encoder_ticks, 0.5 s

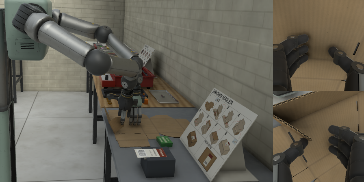R joints 62 36 -84 93 -61 -6 63, 494 -67 871, -2 42 -91, 24 88 40, 40, tips 0 -30 145, 23 28 147, 0 28 147, -23 28 147. L joints 78 4 -115 61 -62 1 60, 566 36 821, 0 0 -100, -1 100 0, 39, tips 0 29 145, 23 -28 147, 0 -28 147, -23 -28 147. Torso joints 830. Base. Camera 252 -1653 1415, 18 95 -24, 98 -17 5
2758,2463,1087,3110,1358,1979,2761,40,0,-30,145,23,28,147,0,28,147,-23,28,147,2938,2094,745,2740,1341,2064,2735,39,0,29,145,23,-28,147,0,-28,147,-23,-28,147,830,0,0,2048

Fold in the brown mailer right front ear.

2722,2439,1091,3165,1353,1912,2883,38,0,-28,145,23,27,147,0,27,147,-23,27,147,2917,2073,728,2703,1350,2067,2722,54,0,34,146,23,-39,149,0,-39,149,-23,-35,148,828,0,0,2048
